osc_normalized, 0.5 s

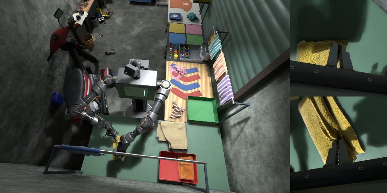R 510 -167 841, 42 36 -83, -13 -88 -45, 4. L 673 -127 843, 39 -30 -87, 7 -93 35, 7. Base. Camera 769 123 2278, -48 -3 -88, -9 100 2

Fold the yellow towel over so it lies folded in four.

[0.018, -0.091, -0.002, 0.004, -0.004, -0.004, 0.66, 0.019, -0.092, -0.001, 0.001, 0.005, -0.015, 0.80, 0.000, 0.000, 0.000]
